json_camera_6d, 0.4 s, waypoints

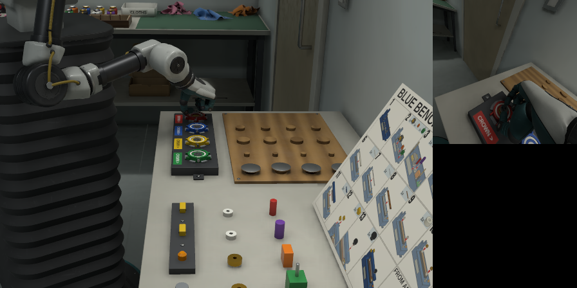R -57 -86 1520, -11 79 61, 85 -25 47, 6, tips 17 31 106, 18 62 108, 6 44 68, -10 41 61, -22 40 55. Base. Camera 551, 2 -92 -39
{"arm": {"position": [-0.057, -0.086, 1.520], "rotation": [-0.518, -0.567, 0.640, 0.848, -0.245, 0.470], "gripper": 0.006, "thumb": [0.017, 0.031, 0.106], "index": [0.018, 0.062, 0.108], "middle": [0.006, 0.044, 0.068], "ring": [-0.010, 0.041, 0.061], "little": [-0.022, 0.040, 0.055]}, "base": [0.000, 0.000, 0.000]}

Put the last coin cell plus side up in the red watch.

{"arm": {"position": [-0.056, -0.085, 1.521], "rotation": [-0.522, -0.562, 0.641, 0.846, -0.248, 0.472], "gripper": 0.004, "thumb": [0.017, 0.032, 0.105], "index": [0.018, 0.059, 0.107], "middle": [0.006, 0.044, 0.069], "ring": [-0.010, 0.041, 0.061], "little": [-0.021, 0.040, 0.056]}, "base": [0.000, 0.000, 0.000]}
